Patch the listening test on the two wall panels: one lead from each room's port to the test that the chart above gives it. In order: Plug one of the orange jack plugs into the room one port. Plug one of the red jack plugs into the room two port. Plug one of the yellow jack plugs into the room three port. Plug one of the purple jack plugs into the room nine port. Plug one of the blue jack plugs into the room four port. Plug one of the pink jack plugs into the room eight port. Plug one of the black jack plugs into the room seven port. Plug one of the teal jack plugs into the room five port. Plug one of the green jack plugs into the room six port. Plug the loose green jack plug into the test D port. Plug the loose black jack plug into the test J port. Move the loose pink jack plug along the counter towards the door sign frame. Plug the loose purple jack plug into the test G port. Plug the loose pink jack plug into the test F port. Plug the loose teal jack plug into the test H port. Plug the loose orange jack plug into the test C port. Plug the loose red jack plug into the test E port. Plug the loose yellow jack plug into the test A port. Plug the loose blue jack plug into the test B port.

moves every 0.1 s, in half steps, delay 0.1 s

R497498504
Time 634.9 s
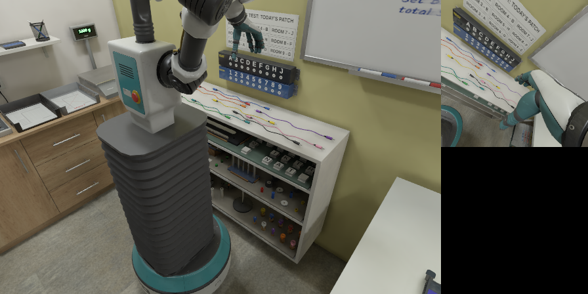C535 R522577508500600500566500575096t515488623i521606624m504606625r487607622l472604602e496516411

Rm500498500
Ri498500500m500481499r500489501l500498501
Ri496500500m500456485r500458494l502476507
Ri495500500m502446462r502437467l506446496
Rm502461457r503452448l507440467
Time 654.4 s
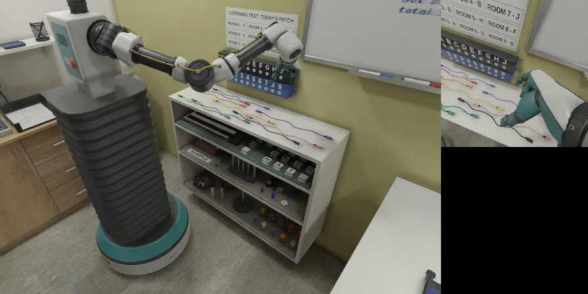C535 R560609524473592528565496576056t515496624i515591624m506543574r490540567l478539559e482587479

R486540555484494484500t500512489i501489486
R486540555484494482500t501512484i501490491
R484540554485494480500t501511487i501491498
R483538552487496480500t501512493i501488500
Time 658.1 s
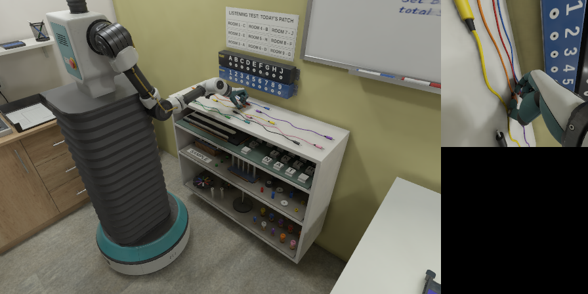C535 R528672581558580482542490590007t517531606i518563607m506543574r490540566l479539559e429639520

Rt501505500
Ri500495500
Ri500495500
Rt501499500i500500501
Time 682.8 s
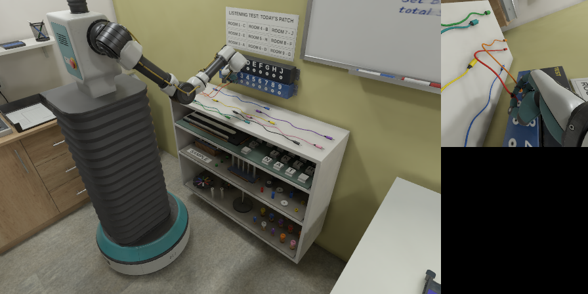C535 R513647609531583546427490568002t517534607i520556609m507546563r490544555l478542550e455623526

R500496502
hold
hold
R498496500502500498500t501510494i501488492r500499500
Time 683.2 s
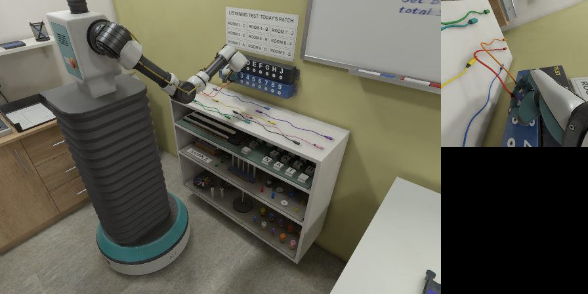C535 R513647609531583546427490568002t517534607i520556609m507546563r490544555l478542550e455622527

R498496500505502497500t502511494i502487492
R498498500505502497500
R498496500505500497500
R498496500505500495500
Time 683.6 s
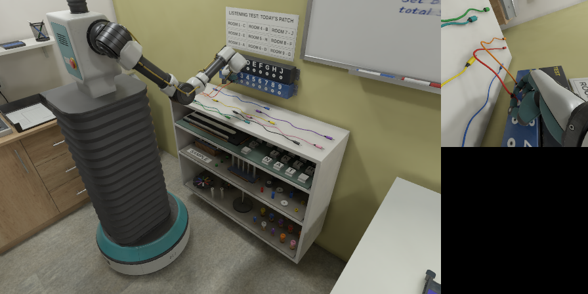C535 R513647609533581548427489568002t517534607i518556609m507546563r490543556l478542550e455623525

R500498500t501514492i503485490
R500496500503502496500t502516490i504483488
R500496502505502497500t501514492i503485490
R501496504t502516490i504483488
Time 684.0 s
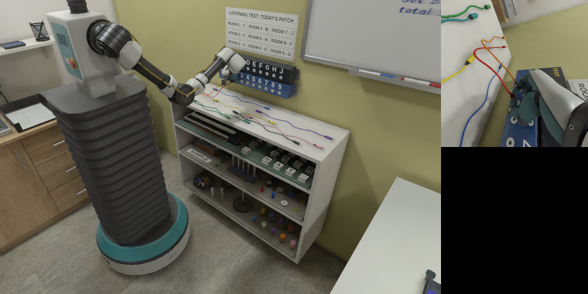C535 R513647609536579550427489568002t518534607i519556609m507546563r490543556l478542550e454624524

R503496505500500498500t502519488i504481485
R505494505t502521486i505479483
R507494507t503523484i506477481
Rt503524483
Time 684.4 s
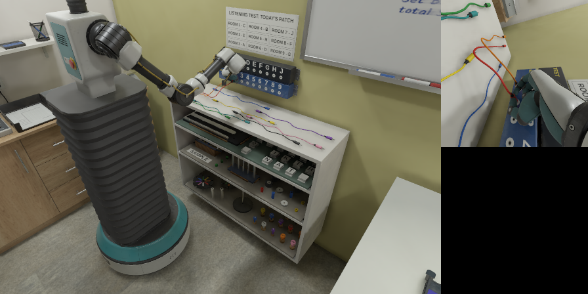C535 R514647610536578551427490568002t518534607i519556609m507546563r490543556l478542550e454624525

hold
hold
hold
hold
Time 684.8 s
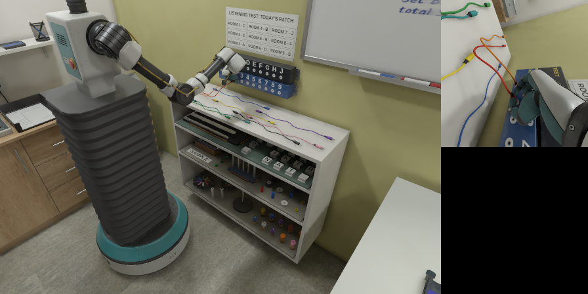C535 R514647610536578551427490568002t519534607i519556609m507546563r490543556l478542550e454624525

hold
hold
hold
hold
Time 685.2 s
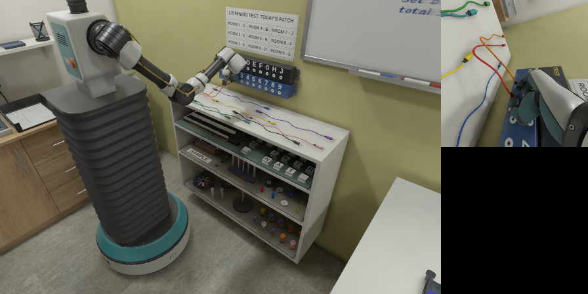C535 R514647611536578551427490568002t519534607i519556609m507546563r490543556l478542550e454624525

hold
R500496500
R498496500
R498494502
hold
R500494502
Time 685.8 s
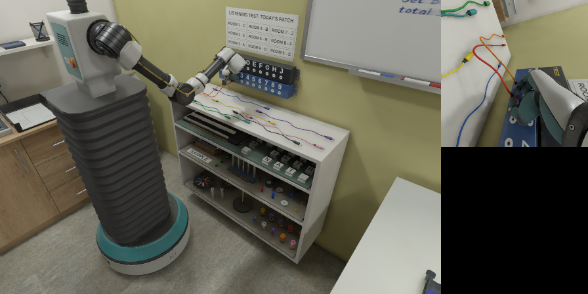C535 R514647611536578551427490568002t519534607i519556609m507546563r490543556l478542550e454624525

R502496502
hold
R502496502
hold
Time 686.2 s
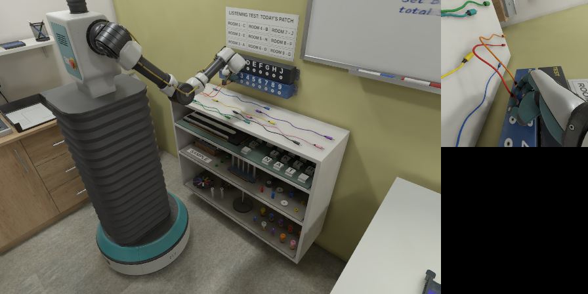C535 R514647611536578551427490568002t519534607i519556609m507546563r490543556l478542550e454624526

hold
R500496500t500513492i503486491
R498496498t499500500i500499500
Rt500498500i500502500
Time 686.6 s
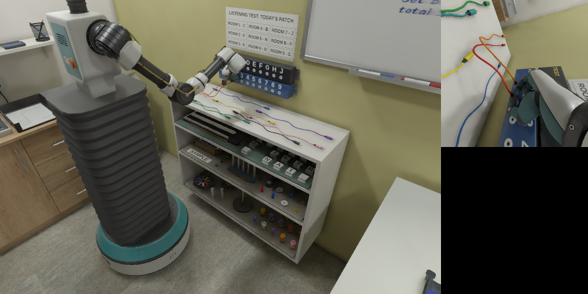C535 R514647611536578551427490568002t519534607i519556609m507546563r490543556l478542550e454624526

R496496497t500495500i499504500
Rt501495501i500505500
Rt500499500i499505500m500499502r500499502l500499501
R493498495497500504500t499502499i500503499m500498506r500498504l501497503
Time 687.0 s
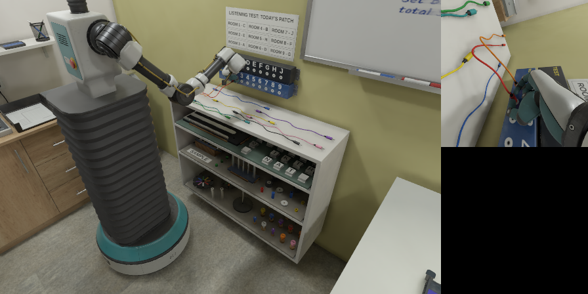C535 R514647610537578551428490568008t519529608i518559609m507546563r490543556l478542550e454624525

R489502490493498505500t499507498i501494499m500498511r500498510l501497509
R490504486t499506499i501494499
R490504486498500502500i500495500l500500505
R491502491t500499500i500499500
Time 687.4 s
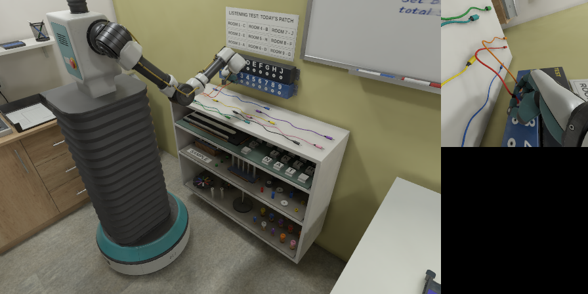C535 R513648609534580549427490568001t518534606i519557608m507543573r490540565l479538558e454624524

Rt500500498i501497498m500500499l500501500
R498496502t500504497i501494497m500500497r500500497l501501498
Rt499503500i500496500m499500500r500499500l501500500
R501496504t500499501i500501501r500500501l500500501
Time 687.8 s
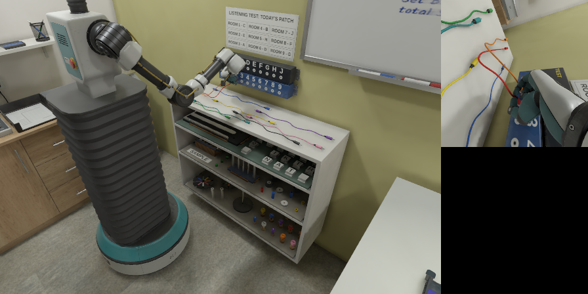C535 R512648607534581548427490568000t518535605i519554607m507543573r490541565l479539559e454625523

R503494506t500502500i500498499r500500501l500500501
R505494511t501506498i501494497m500500498r500500497l500500498
R505494511t501508496i502492496m501500497
R507492511i501493496m500500497r500500497l501500497
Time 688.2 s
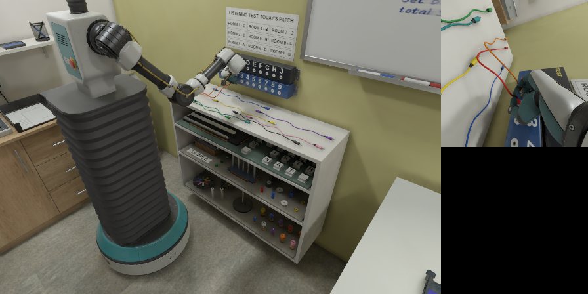C535 R512649608534581548427490568000t518536606i519554607m506543573r490540565l479539559e454624525

R508494513m500500497r500500497l501501497
R510494516m500500497r500500497
R514492516m500500497r500500497l500500498
Ri501493497m500500497r500500497l500500498
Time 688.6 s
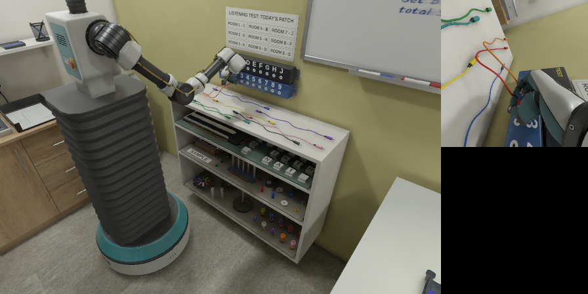C535 R512649609533581548427490568000t519536605i519554606m506543569r490540561l479540555e454623526

hold
Rt499507498m500500497r500501498l500501498
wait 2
R514490514m500501499r499501499l500501499
R516488514
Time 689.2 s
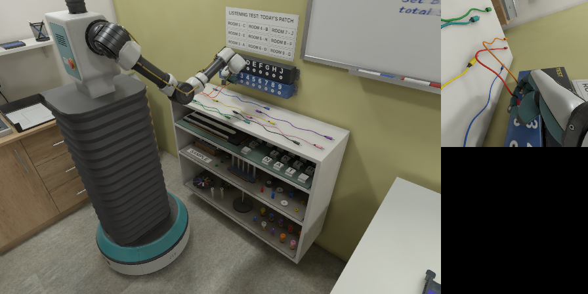C535 R512649609533581548427490568000t519536605i519554606m506543564r491541557l479541552e454623526

R514490516
R512496516m500501499r500502499
R510498514
R511500512
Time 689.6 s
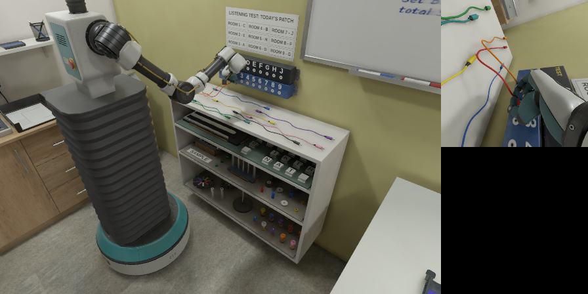C535 R513648610533581548427490568000t519536605i519554606m506544563r490542556l478542551e455623527

R513498512
R513496510
R513496512
hold
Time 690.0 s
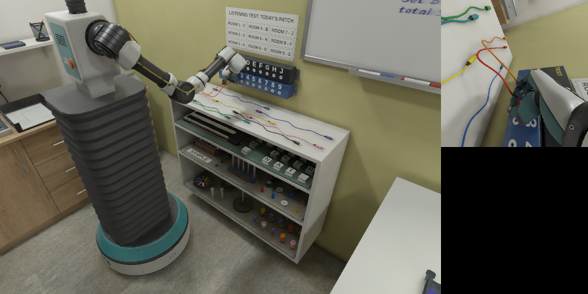C535 R513648610533581548427490568000t519536605i519554606m506545562r490543556l478542551e455622527

hold
R503496505
R498496498
R496496497t500504498i501497498m500499503r500499502l500499501
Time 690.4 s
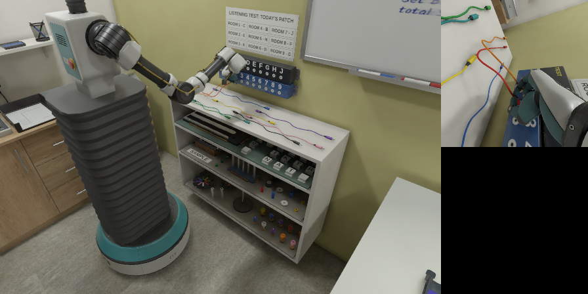C535 R513648610534581549427490568000t518536605i519554607m506545562r490543556l478542551e455623527

Rt500499501i500503500m500499506r500499504l500499503
Rt499495501i499508500m500499510r500498508l501497506
R496496499t499494502i498509501m500500509r500499505l501498507
Rt499495501i499506501
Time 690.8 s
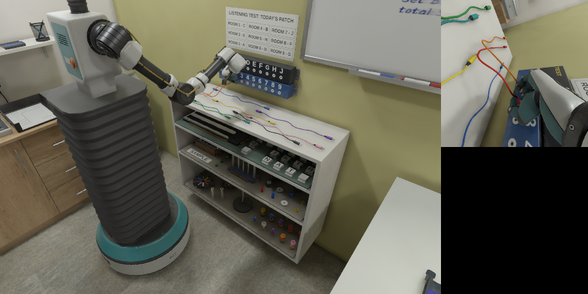C535 R513648609534581548427490568003t518534606i518559607m506543571r490541562l479539556e454624526

R496494499t500498500r500500502l500500502
R491478495
R488464484500502500500t500501500r500500502
R495468463498514500500
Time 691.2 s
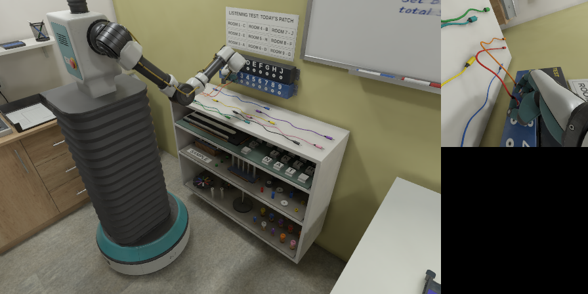C535 R512645609534581548427490568008t517531606i518563608m506544574r490541565l479539559e454624525

R506484442496530499500t500499500r500499501
R524498427494544501500t500499500
R543506423492552501500
R559512421492556501500
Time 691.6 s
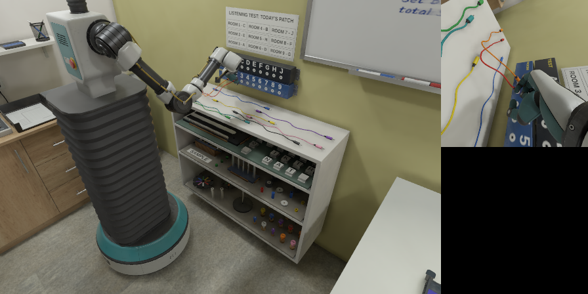C535 R516643595544583535447492584008t517530606i518563608m506544574r490540566l479539559e452628514

R567514420494558501500
R570516419494560499500
R572516417494560497500
R572518415496560497500
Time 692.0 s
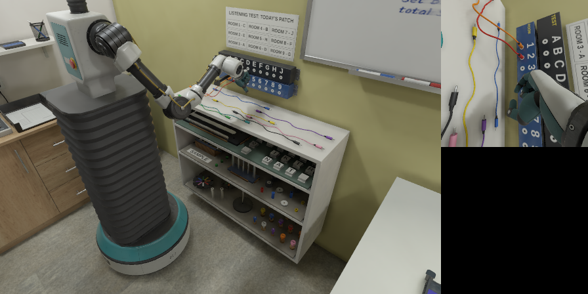C535 R532647576554584509488497599008t517530606i518563608m506544574r490540566l479539559e452630503

R572520415498558498500
R571526411499560496500
R567530410499558496500
R558536415499554496500
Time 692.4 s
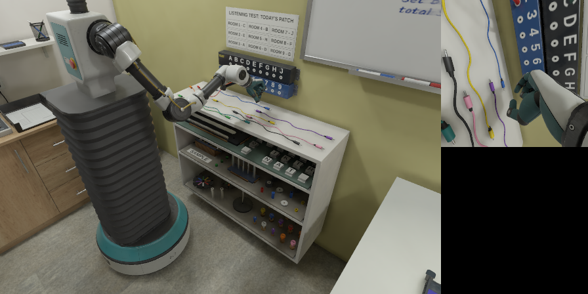C535 R548652556554583485531497595008t517530606i518563608m506544574r490540566l479539559e453629497

R547538424499550494500
R533540436501542494500
R523538449501532496500
R515534466499522496500
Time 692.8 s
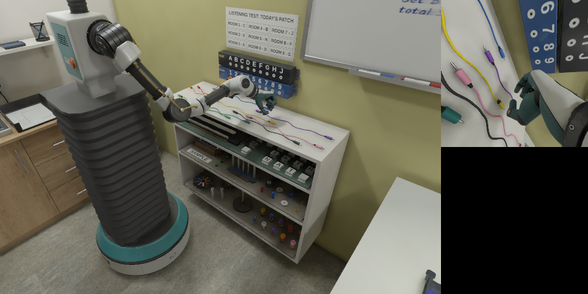C535 R558661540548582468561495579008t517530606i518563608m506544574r490540566l479539559e453629496

R507528481498512498500
R499518492500506498500
R498508498
hold
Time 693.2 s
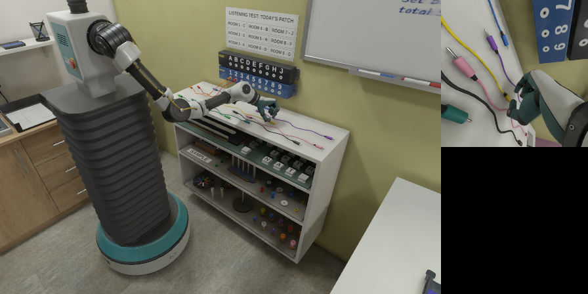C535 R560667536546581464568494573008t517530606i518563608m506544574r490540566l479539559e453630497

hold
hold
R496508501
R496518501498500500500
R498520502
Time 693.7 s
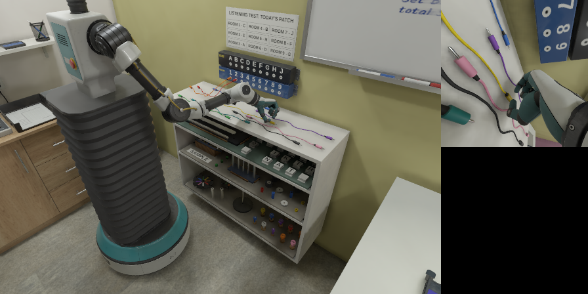C535 R560668536546581464568494573008t517530606i518563608m506544574r490540566l479539559e452630497

R498516500
R498510500
R496506499
hold
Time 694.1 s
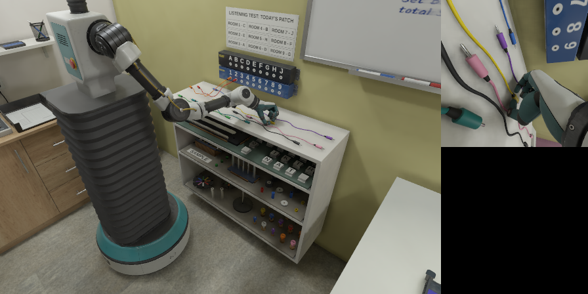C535 R560672536546580463568495573008t517531606i518563608m506544574r490540566l479539559e452630499

hold
R498504500500500502500t501504501i500495500
hold
Ri500495500
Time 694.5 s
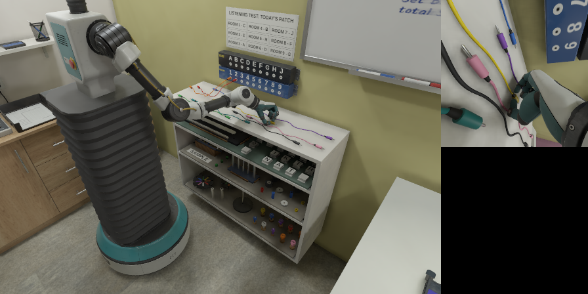C535 R560672536546581463568495573005t516533606i518561608m506544574r490540566l479539559e452630499

Rt501502500i501495500
Rt501502500i501495500
Rt501499499i500498499
Rt501503498i501495497m500500498r500501498l500501499
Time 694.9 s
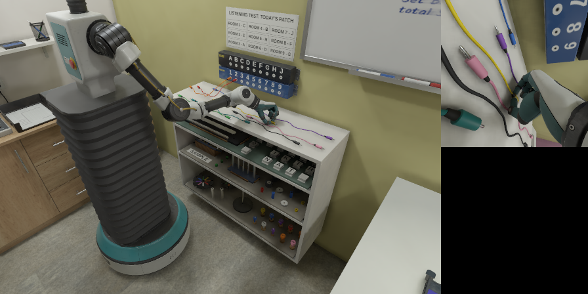C535 R560672536546581463568495573001t517535606i519558608m506544574r490540566l479539559e452630499

Rt501506496i501492495m500500497r500500497l501500497
Rt502508497i502491496m500500497r500500497l501501497
Rm500500497r500500497
Rm500500497r500500497l500500498
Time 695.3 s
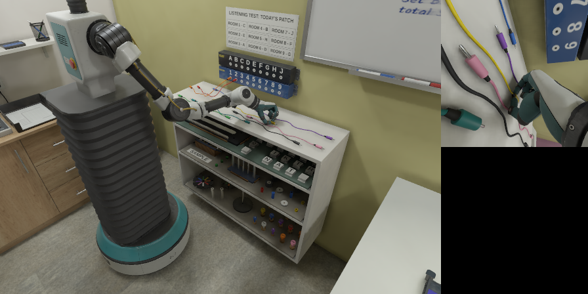C535 R560672536546581463568495573001t517535606i519557607m507544571r490540563l479540556e452630499

Rt501509496m500500497r500500497l500500498
Ri501491495m500500497r500500497l500500498
R494502499t501511495i501489494m500500497r500501497l500501498
R494484503498496502500t503517491i503483490m500500497l500501498
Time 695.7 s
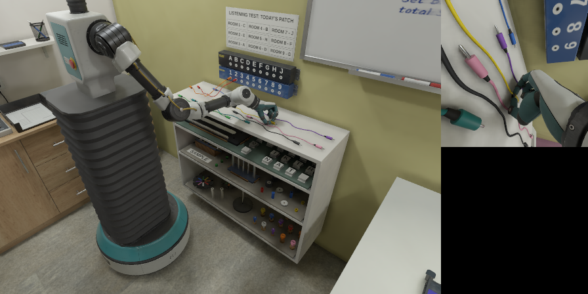C535 R560672536546581463568495573001t517535606i519557607m507544567r490540559l479540554e452630499

R492464511498490502500t503519489i504482488m500500497
R490450529497480504500t503518489i504482488r499501499l500501499
R484450546497470506500t502514492i503486492m500501498r499501498l500501498
R476448557497460506500t502510495i502490495m500501498
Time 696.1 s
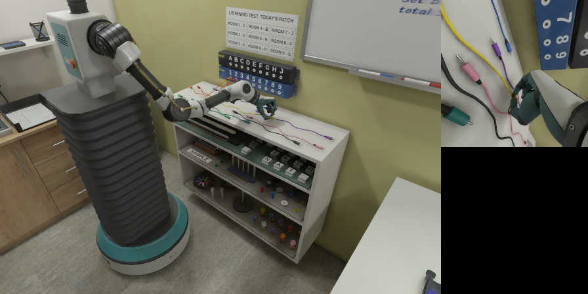C535 R558665541548581467560498580001t517534606i519557608m507544564r490542557l478541552e453630498

R471448563497454506500t501510495r500501499
R467454562497450506500t501512494i502489493r500502500
R463460562497450506500t502514492i502487491
R460468559499452506500t503516491i503485490
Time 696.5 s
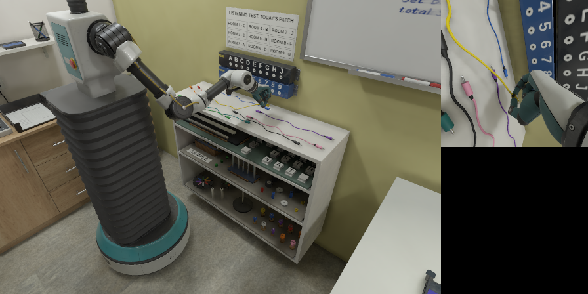C535 R552656555554583482529502596001t517534606i518557608m507545562r490543556l478542550e455628498

R456470558499452506500t503518490i504484489
R450476556501450506500t503520488i504482487
R448480553501450506500t503521487i504481486
R446480553503452505500
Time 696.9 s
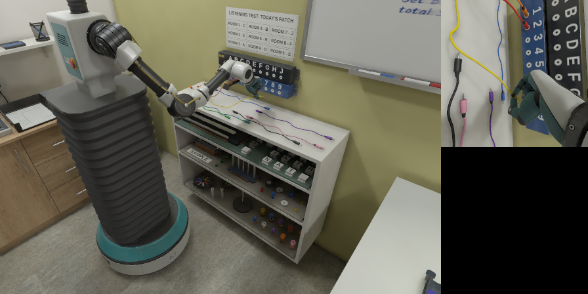C535 R543651568553585502492503600001t517534607i519557608m507545562r490544556l478542550e457626500

R445484551504452503500t503520487
R442486553506452503500
R442484555508452503500
R444486557510452501500
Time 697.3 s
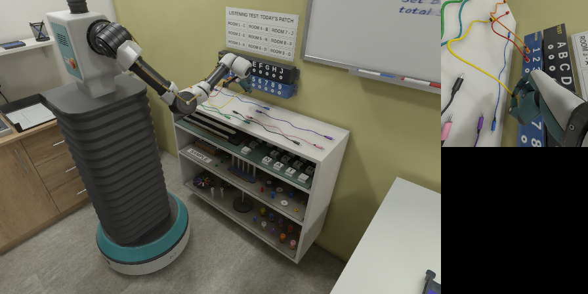C535 R531648580547585523458499591001t517535606i519557608m507545562r490544556l478542550e459625504

R446488555510456501500
R451492548510464501500
R456494542510468501500t503518489i503482488
R469498534508476501500t503519488i503482487
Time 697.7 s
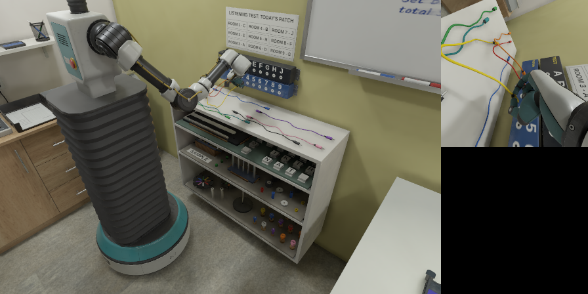C535 R520647592537583542432493573001t517535606i519557609m507545562r490544556l478542550e459624510

R480498528506484501500t503515491i503485490r500500499
R490502517t502511494i502489493l500501500
R497502508t502510495i502490494
R499500504500500500500
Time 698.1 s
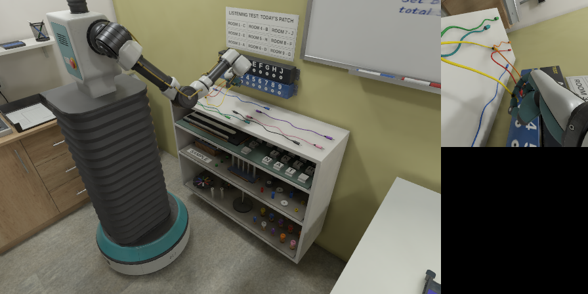C535 R516647598531582548425490566001t517535606i521556609m507545562r490543555l478542550e459623515

Rl500500501
hold
hold
hold
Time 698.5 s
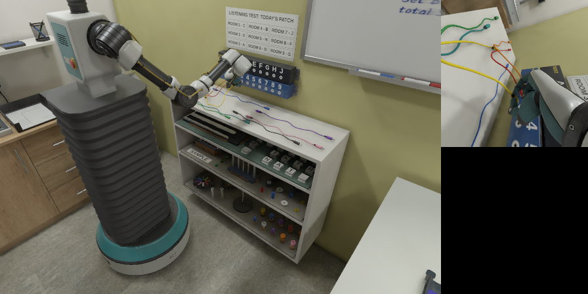C535 R517648598531582548425490566001t517535607i519556609m507545562r490544555l477542551e459623516

hold
hold
hold
hold
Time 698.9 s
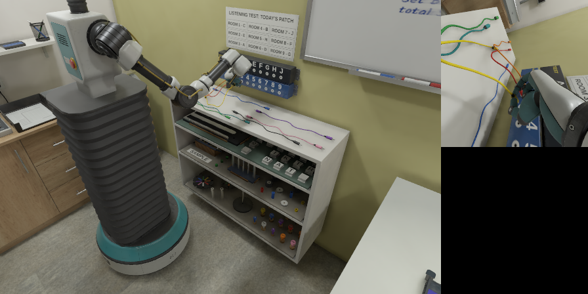C535 R517648598531582548425490566001t517534607i519556609m507545562r490544555l477542551e459623516

R507494507498500502500
R514492514497502504500
R512492516
R506496513
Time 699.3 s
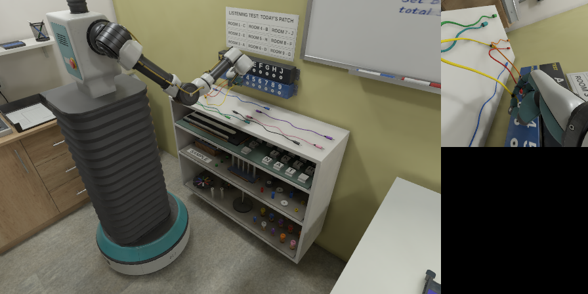C535 R519647600530583547426489566001t517534607i519556609m507545562r490544555l477542551e460621519

R503496508
R501496506
R501494504
hold
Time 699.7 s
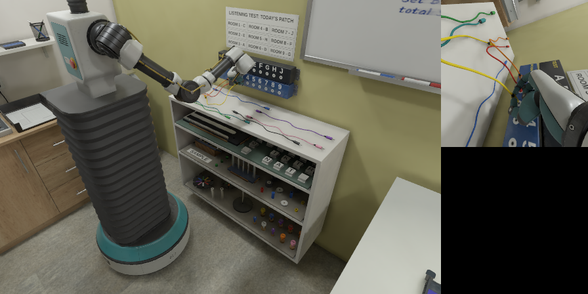C535 R520647602530583547426489566001t517534607i519556609m507545562r490544555l477542551e461619521

R498496502
hold
hold
hold
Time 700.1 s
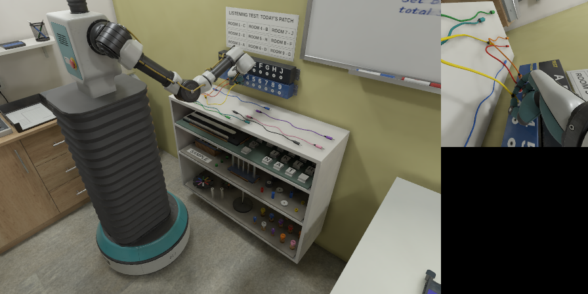C535 R520647602530583547426489566001t517534607i519556609m507545562r490544555l477542551e461619522

Rt502512494i501489492
R498496498500502498500i502488492
R498496498502502498500
R498496500502500498500
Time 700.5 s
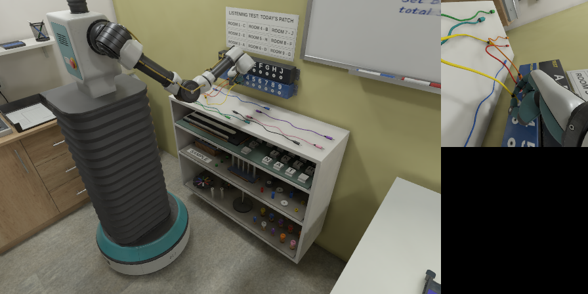C535 R520647602531583547426490567001t516534607i518557608m507545562r490544555l477542551e461619522

R498496500503500496500
R500496500
R500496500502500498500
R500496502502500498500
